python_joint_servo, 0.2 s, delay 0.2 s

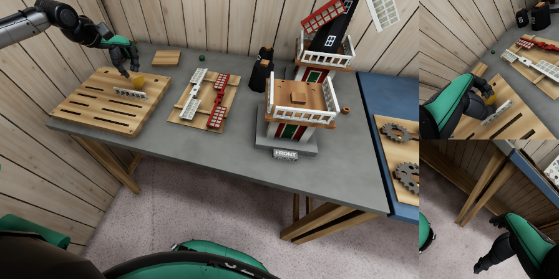R joints -54 5 40 109 78 -41 -63, 115 -449 669, 1 1 -100, 100 0 1, 96, tips 15 -12 123, 21 106 124, 4 106 125, -13 107 122, -28 104 102. L joints 80 79 -76 91 85 -51 4, 547 438 964, 0 -1 -100, -99 14 0, 20, tips 15 -29 125, 24 -64 126, 6 -65 126, -10 -40 66, -22 -39 59. Torso joints 269. Base. Head 17 49. Camera 116 23 1313, 55 19 -81, 29 -96 -3
right.servo_j([-0.938, 0.090, 0.707, 1.905, 1.365, -0.718, -1.104])
right.gripper.move(0.096)
right.move_thumb(0.015, -0.012, 0.123)
right.move_index(0.021, 0.106, 0.124)
right.move_middle(0.004, 0.106, 0.125)
right.move_ring(-0.013, 0.107, 0.122)
right.move_little(-0.028, 0.104, 0.102)
left.servo_j([1.388, 1.387, -1.332, 1.585, 1.489, -0.890, 0.064])
left.gripper.move(0.020)
left.move_thumb(0.015, -0.029, 0.125)
left.move_index(0.024, -0.064, 0.126)
left.move_middle(0.006, -0.065, 0.126)
left.move_ring(-0.010, -0.040, 0.066)
left.move_little(-0.022, -0.039, 0.059)
torso.move(0.269)
base.move(0.000, 0.000, 0.000)
head.move(0.300, 0.852)

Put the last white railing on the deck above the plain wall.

right.servo_j([-0.938, 0.091, 0.707, 1.904, 1.365, -0.718, -1.104])
left.servo_j([1.286, 1.380, -1.360, 1.437, 1.469, -0.750, 0.084])
left.move_index(0.023, -0.064, 0.126)
left.move_middle(0.006, -0.064, 0.126)
left.move_ring(-0.010, -0.040, 0.065)
left.move_little(-0.021, -0.039, 0.059)
head.move(0.298, 0.850)
